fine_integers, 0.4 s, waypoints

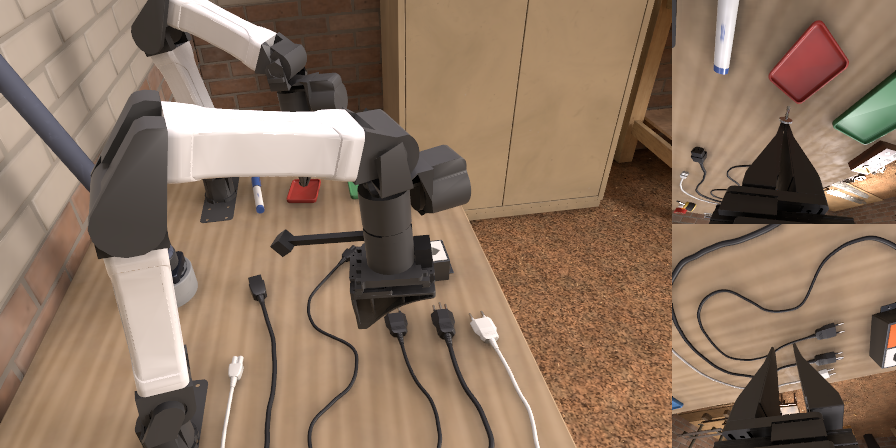R 325 -215 113, 5 -3 -100, 12 99 -2, 24. L 251 218 65, 7 -17 -98, 93 37 0, 3. Camera 297 -698 617, 1 81 -59, 99 -7 -8
32488,-21470,11288,1907,30797,-353,2397,25074,21785,6471,16824,24695,-1535,254

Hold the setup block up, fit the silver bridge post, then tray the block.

25100,-13033,10553,4935,30151,-867,2397,24483,10290,5879,11852,27219,-1358,0
